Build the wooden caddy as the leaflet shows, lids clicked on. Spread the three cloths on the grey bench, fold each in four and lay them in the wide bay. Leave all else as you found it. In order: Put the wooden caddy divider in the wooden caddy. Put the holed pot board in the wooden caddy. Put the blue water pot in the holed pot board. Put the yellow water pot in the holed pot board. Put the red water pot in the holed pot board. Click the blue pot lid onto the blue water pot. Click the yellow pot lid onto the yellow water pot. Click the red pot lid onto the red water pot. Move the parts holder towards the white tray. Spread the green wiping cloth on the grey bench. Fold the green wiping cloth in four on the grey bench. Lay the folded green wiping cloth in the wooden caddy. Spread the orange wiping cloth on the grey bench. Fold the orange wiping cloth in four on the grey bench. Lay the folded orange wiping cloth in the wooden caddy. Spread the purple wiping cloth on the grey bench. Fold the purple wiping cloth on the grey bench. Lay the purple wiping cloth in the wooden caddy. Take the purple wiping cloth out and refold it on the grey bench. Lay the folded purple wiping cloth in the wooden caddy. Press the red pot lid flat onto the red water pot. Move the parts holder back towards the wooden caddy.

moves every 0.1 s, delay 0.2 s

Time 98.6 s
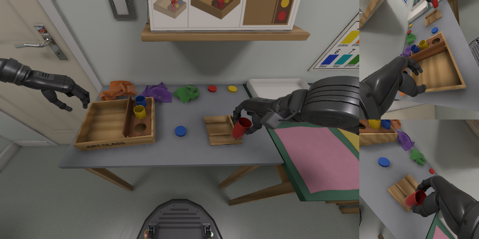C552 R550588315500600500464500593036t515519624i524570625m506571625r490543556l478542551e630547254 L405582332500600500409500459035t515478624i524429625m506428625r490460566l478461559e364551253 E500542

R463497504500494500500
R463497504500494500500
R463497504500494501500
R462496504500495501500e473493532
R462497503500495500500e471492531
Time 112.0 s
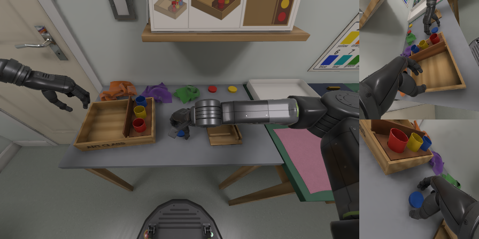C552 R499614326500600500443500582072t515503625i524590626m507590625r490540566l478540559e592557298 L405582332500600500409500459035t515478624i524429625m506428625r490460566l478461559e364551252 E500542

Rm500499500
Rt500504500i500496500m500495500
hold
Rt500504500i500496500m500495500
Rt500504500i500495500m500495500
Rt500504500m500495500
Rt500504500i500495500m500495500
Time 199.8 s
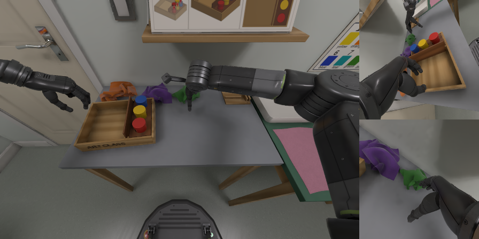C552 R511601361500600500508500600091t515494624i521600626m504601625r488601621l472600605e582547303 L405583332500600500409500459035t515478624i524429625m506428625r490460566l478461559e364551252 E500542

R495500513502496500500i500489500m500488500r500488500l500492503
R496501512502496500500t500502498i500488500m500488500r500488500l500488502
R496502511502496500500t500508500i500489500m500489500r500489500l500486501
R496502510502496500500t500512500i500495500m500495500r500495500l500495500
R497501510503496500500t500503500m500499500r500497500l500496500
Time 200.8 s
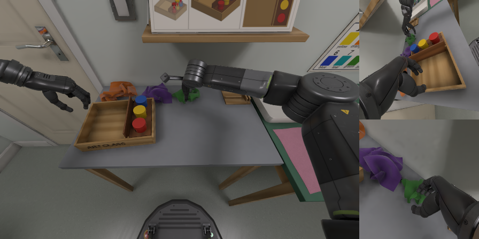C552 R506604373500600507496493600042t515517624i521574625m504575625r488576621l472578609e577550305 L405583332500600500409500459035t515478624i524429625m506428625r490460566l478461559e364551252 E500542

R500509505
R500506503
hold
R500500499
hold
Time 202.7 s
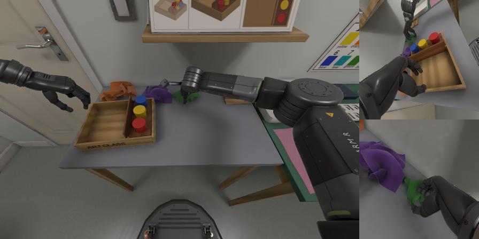C552 R505612376500600507495493600042t515518624i521575625m504576625r488576621l472578609e574554306 L405583332500600500409500459035t515478624i524429625m506428625r490460566l478461559e364551252 E500542

R501506499m499500501
R501507499
R501498499
hold
hold
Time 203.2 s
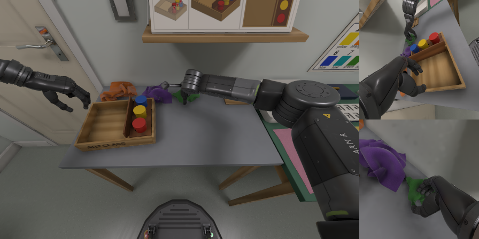C552 R505614377500600508495492600042t515518624i521575625m504575625r488576621l472578609e573555306 L405583332500600500409500459035t515478624i524429625m506428625r490460566l478461559e364551253 E500542

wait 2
Rm501501501
hold
R502502499
hold
R501503498
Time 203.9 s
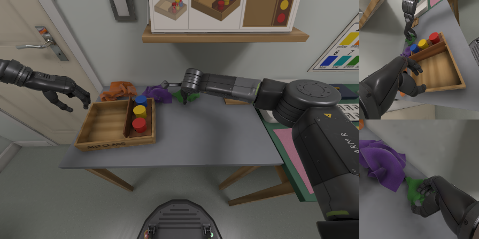C552 R505613376500600507495493600042t515518624i521575625m504575626r488576621l472578609e573555306 L405583332500600500409500459035t515478624i524429625m506428625r490460566l478461559e364551252 E500542

hold
hold
Rt500501500i500499500m500498500r500499500l500498500
R501502499499500501500t500504500i500496500m500495500r500495500l500495500
Rt500504500
Rt500504500i500496500m500495500r500495500l500495500
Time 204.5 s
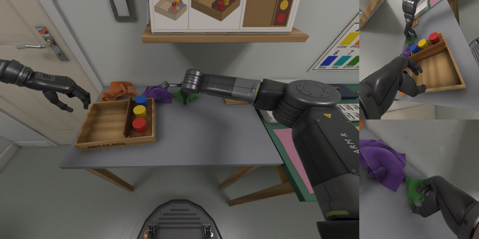C552 R505613376500600508495492600041t515519624i521574625m504575625r488575621l472577609e573555306 L405583332500600500409500459035t515478624i524429625m506428625r490460566l478461559e364551253 E500542

Rt500504500i500496500m500495500r500495500l501495500
R501503498i500496500r500495500l501495500
Rt500504500i500496500m500496500r500495500l500495500
R501503498t500504500i500496500m500496500r500495500l500495500
R501504498t500504500i500496500r500495500l500495500
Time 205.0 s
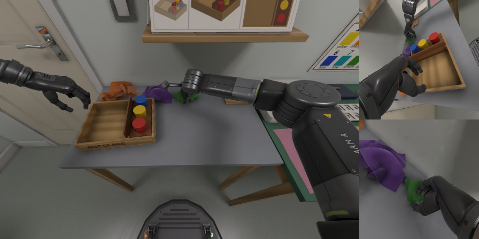C552 R505613377499600508495492600028t515525624i521568625m504568625r488567622l473569609e574555306 L405583332500600500409500459035t515478624i524429625m506428625r490460566l478461559e364551253 E500542

Rt500504500i500496500m500497501r500495500l500495500
Rt500504500i500496500m500497501r500495500l500495500
Rt500504500i500496500m500497501r500495500l500495500
Rt500505500i500496500m500497501r500495500l500495500
Rt500505500i500495500m500497501r500495500l500495500
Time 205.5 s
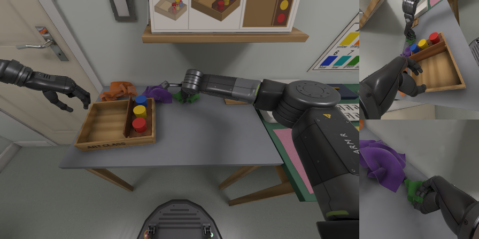C552 R505613377499600508495492600017t515530624i521562625m504563624r488559622l472560609e574555306 L405583332500600500409500459035t515478624i524429625m506428625r490460566l478461559e364551253 E500542

Rt500505500i500495500m500497501r500495500l500494500
Rt500505500i500495500m500497501r500494500l500494500
Rt500506500i500494500m500502501r500494500l501494500
Rt500507500i500494500r500495499
Rt499508500i500493499
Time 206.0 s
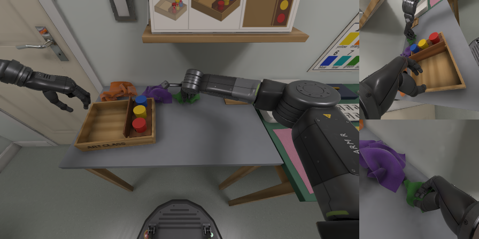C552 R505613377499600508495492600007t515535625i521556626m504559625r488551622l472551610e574555306 L405583333500600500409500459035t515478624i524429625m506428625r490460566l478461559e364551253 E500542

Rt500509499i500492498
Rt500510498i500494498r500502500l500502500
Rt502521491i499488495m500497499r500502500l500503500
Rt504534484i498481491m500491498r500499500l500501500
Rt506538479i497478489m500490497
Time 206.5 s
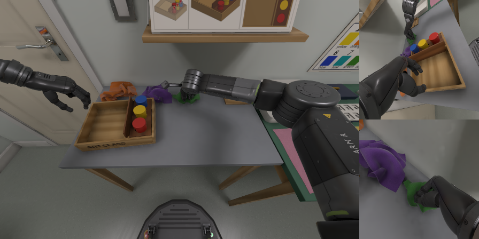C552 R505613377499600508495492600000t514543625i521549625m504560624r488549621l473550609e574555306 L405583333500600500409500459035t515478624i524429625m506428625r490460566l478461559e364551253 E500542

Rt508531482r500499500
R502504498t508529483
hold
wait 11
R501499498500500500500
R502497497
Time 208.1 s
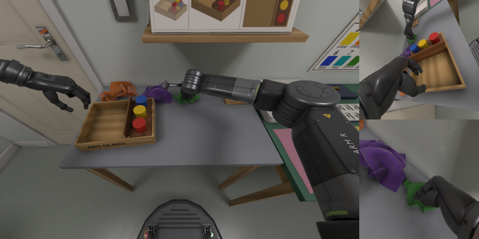C552 R505614377499600508495492600000t512553622i521546624m504558624r488547621l473550609e574555306 L405583333500600500409500459035t515478624i524429625m506428625r490460566l478461559e364551253 E500542

R502494497499500500500
R502490496
R500488495
R500487494
R502488493
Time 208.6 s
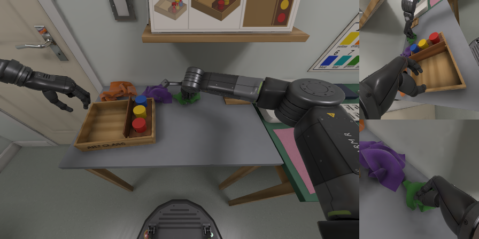C552 R505611375499600507495493600000t511554621i521546624m503559625r488548621l473550609e574554306 L405583332500600500409500459035t515478624i524429625m506428625r490460566l478461559e364551252 E500542

R504489492
R504490491
R505490491
R504493492
R503495493t508525483i498484491r500503500l500503500
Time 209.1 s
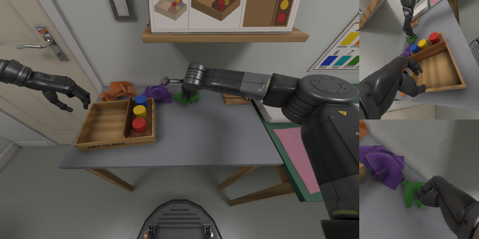C552 R506606372499600507495493600000t511554621i521546624m503559625r488548621l473550609e577551305 L405583332500600500409500459035t515478624i524429625m506428625r490460566l478461559e364551252 E500542

hold
hold
Rt507518490i499489495m501492497
Rt505511494i500494498m501495498
Rt504503498i502498500m500498500
Rt503495501i502502501m500500501
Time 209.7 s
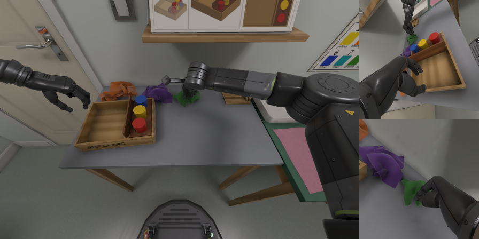C552 R507604370499600507495493600000t511554620i520545624m503559625r488550621l473553609e579550304 L405583332500600500409500459035t515478624i524429625m506428625r490460566l478461559e364551252 E500542

Rt501495501i500502501
Ri500502501
R501499499501500500500i501502501r500501500
R500499500503500500500t501491502i502507502m500504500r499506501l499506501
R498499502507500500500t501479503i502518504m500509500r500511501l497514501
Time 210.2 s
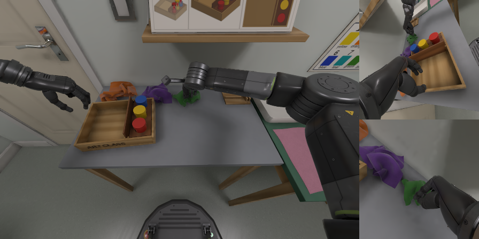C552 R507604370499600507495493600000t511549621i522547624m503559626r488550621l473553609e579550304 L405583332500600500409500459035t515478624i524429625m506428625r490460566l478461559e364551252 E500542

R496500503510500501500t501473502i502523504m500514500r500521501l500521500
R494501503513500501500t501479500i501522501r500516500l501516499
R496502503513500501500t501488500i500515500r500511499l502509499
R497502502512500501500i499510498r500505499l501504499
R500505502508500501500t501498500i498503498m500501499
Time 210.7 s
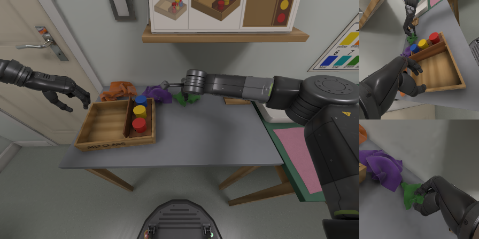C552 R505604371499598517495482598025t512527624i524563629m503571626r487568623l471571610e579551304 L405583332500600500409500459035t515478624i524429625m506428625r490460566l478461559e364551252 E500542

R501509502503500500500t501500500
R502509502
R501506501
R501503499t502500501i499500499
Rm501500500
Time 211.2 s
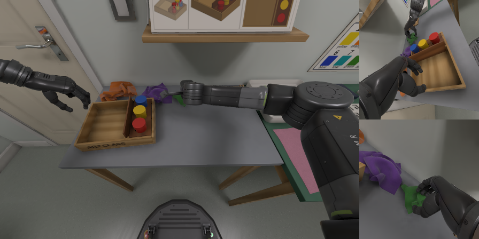C552 R504608374499595531495469595040t513519623i522574626m503575625r487575621l473577609e579555304 L405583332500600500409500459035t515478624i524429625m506428625r490460566l478461559e364551252 E500542

R501499499
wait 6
R501499499
R501501499
R501503499
R501504499
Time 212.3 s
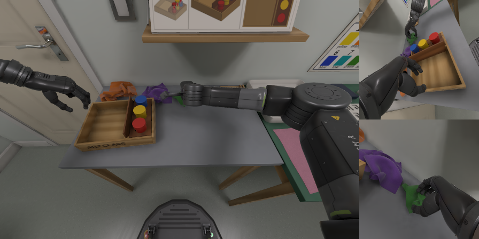C552 R504609374499595531495469595040t515519624i521574625m504575625r487575621l473577609e579556304 L405583332500600500409500459035t515478624i524429625m506428625r490460566l478461559e364551252 E500542

R500504499
R500504499
R501505500
R501505500
R501504499
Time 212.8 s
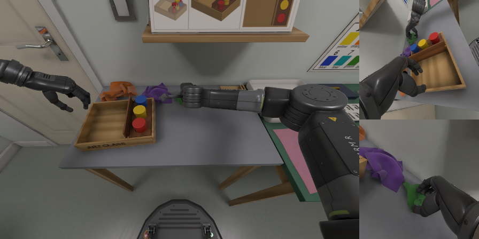C552 R504611374499595531495469595040t515519624i521574625m504575625r487575621l473577609e578557304 L405583332500600500409500459035t515478624i524429625m506428625r490460566l478461559e364551252 E500542

R501499499
Rt500499500
hold
hold
hold
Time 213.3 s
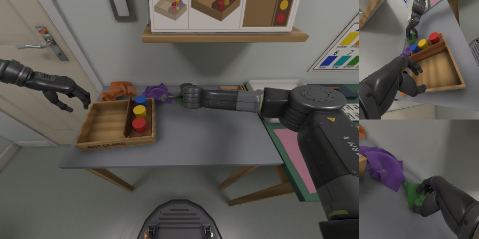C552 R504612374499595531495469595040t515520624i521574625m504575625r487575621l473577609e578557304 L405583332500600500409500459035t515478624i524429625m506428625r490460566l478461559e364551253 E500542

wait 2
R501500499
R501501499t500499500
hold
R501502498t500498501
R501502495
R502502492
R502502489
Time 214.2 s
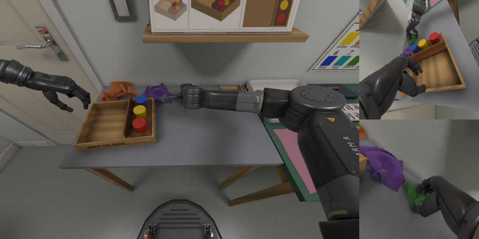C552 R504612374498595531495469595039t515521624i521574625m504575625r487575621l473577609e578558304 L405583332500600500409500459035t515478624i524429625m506428625r490460566l478461559e364551253 E500542

R502502487t499495500
R502502487t499494500
R502502487t499493500
R502502487t499493501
R503502487t500493501
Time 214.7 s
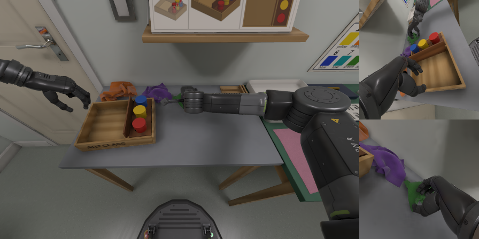C552 R505612369498595531495469595038t515522624i521574625m504575625r487575621l473577609e580558304 L405583332500600500409500459035t515478624i524429625m506428625r490460566l478461559e364551253 E500542

R503502487t500493501
R502502487t500493501
R502502487t500493501
R502503487t500493501
R502503486
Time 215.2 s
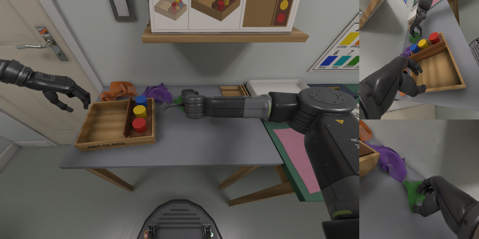C552 R505612363498595531495469595039t515520624i521574625m504575625r487575621l473577609e583558303 L405583332500600500409500459035t515478624i524429625m506428625r490460566l478461559e364551253 E500542

R502502486
R503502487
R503502487t500493500
R502502487t500493500
R502502486
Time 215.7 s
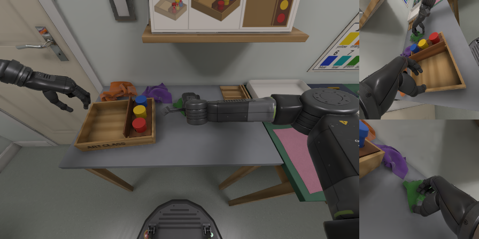C552 R506612358498595531495469595040t515520625i521574625m504575625r487575621l473577609e585558302 L405583333500600500409500459035t515478624i524429625m506428625r490460566l478461559e364551253 E500542

R502502486
R502502487r500499500l500499500
R502502487t501503500i500498500m500499500r500494500l500494500
R502502489t501509499i500496500m500498500
Rt501509499i500496500
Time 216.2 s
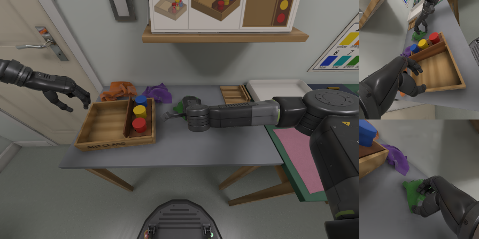C552 R506612351498595531495469595041t515518624i521574625m504575625r487575621l473577609e586558302 L405583333500600500409500459035t515478624i524429625m506428625r490460566l478461559e364551253 E500542

R501500497t500504500i500497500m500497500r500497500l500497500
Rr500497500l500497500
R500500499t499499500i500499500m500497500r500497500l500497500
Ri500499500r500497500l500497500
hold
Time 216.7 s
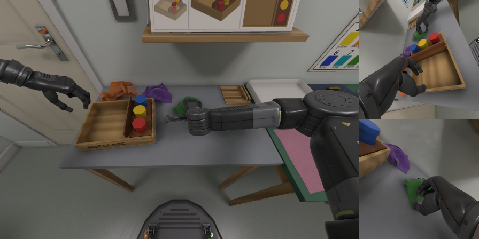C552 R507613349499595531495469595027t516528624i521569625m504571625r487567621l473569609e587559301 L405583332500600500409500459035t515478624i524429625m506428625r490460566l478461559e364551253 E500542

Rt500498501
Rr500499500l500499500
R501497499t500497501
R501493497m500499500r500499500l500499500
R501488496499501500500t500498500
R501483496495501500500l500499500
R500482496490500500500t500496500i500505500m500504500r500510500l500510500
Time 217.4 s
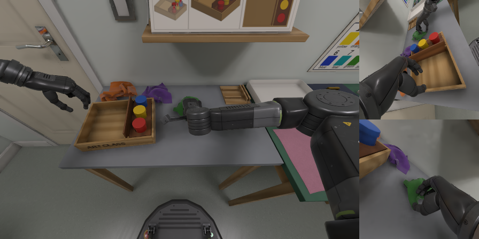C552 R507611348499595531495469595029t515525624i521568625m504569625r487564621l472566609e587558301 L405583332500600500409500459035t515478624i524429625m506428625r490460566l478461559e364551252 E500542

R500483496486500499500t500494500i500506500m500506500r500511500l500511500
R500486496486500499500
R500489496489500500500
R501493497493500500500l500501500
hold
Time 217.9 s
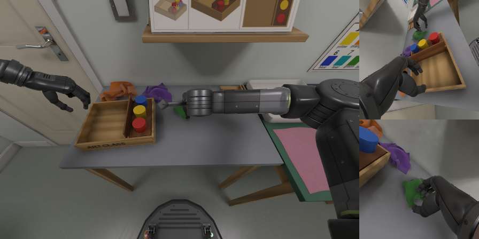C552 R506604346499599512496488599039t515520624i521574625m504574625r487574621l472576609e586552302 L405583332500600500409500459035t515478624i524429625m506428625r490460566l478461559e364551252 E500542

R501498499499500500500
hold
hold
Ri500501500
Rt500494502i499507502m500492497r500497499
Rt500484502i497518502m500476482r501483490l502489498
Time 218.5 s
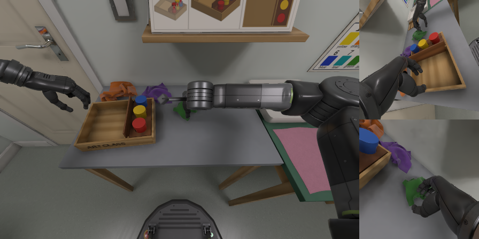C552 R506603345499600507496493600040t515519624i521574625m504575625r487575621l472577609e586550302 L405583332500600500409500459035t515478624i524429625m506428625r490460566l478461559e364551252 E500542

Rt500475500i495522500m501473465r502469471l505471486
Rt500476497i495522496m502481460r502472455l507464464
Rr502485462l504477458
Rm501498486l501494469
hold
